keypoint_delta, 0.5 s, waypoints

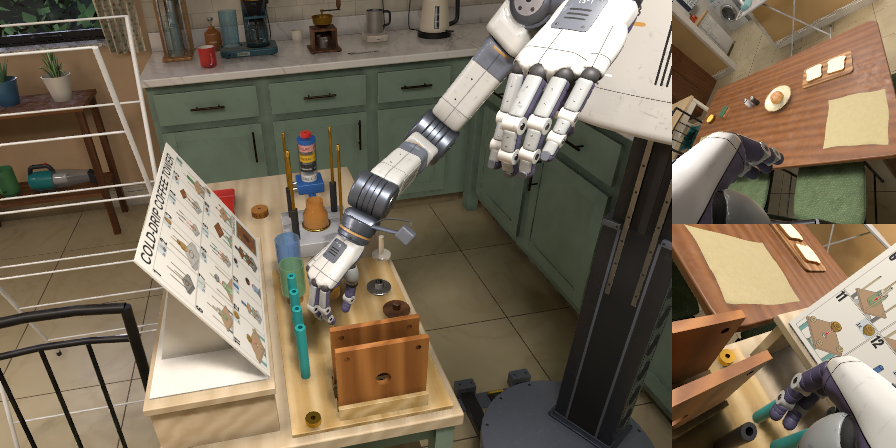R -29 626 718, 0 100 0, -79 0 -61, 23, tips 15 28 125, 23 66 126, 7 66 125, -10 40 66, -21 39 60. L 192 211 486, 0 100 0, 76 0 65, 96, tips 15 12 123, 21 -106 124, 4 -106 125, -13 -107 122, -28 -104 102. Base. Camera 773, -3 52 85, 100 5 0

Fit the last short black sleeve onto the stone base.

R504518487496500496504499501t501499500i500501499m500501500r500500500l500500499 L500500500 B500500500
